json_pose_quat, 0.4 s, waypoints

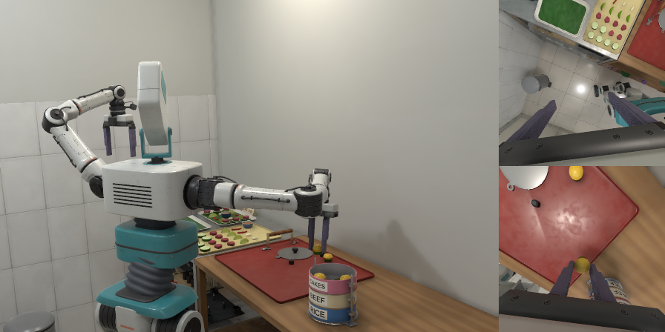R 371 -472 966, -15 1 -99, -3 -100 0, 38. L 299 395 1285, 0 0 -100, 0 -100 0, 128. Base. Camera -1226 -1109 1568, 86 49 -17, 49 -87 -3
{"right": {"position": [0.371, -0.472, 0.966], "rotation": [0.002, -0.997, 0.015, 0.075], "gripper": 0.038}, "left": {"position": [0.299, 0.395, 1.285], "rotation": [0.001, 1.000, 0.000, 0.000], "gripper": 0.128}, "base": [0.000, 0.000, 0.000]}

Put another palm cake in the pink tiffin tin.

{"right": {"position": [0.255, -0.546, 1.011], "rotation": [-0.006, -0.995, -0.062, 0.080]}}
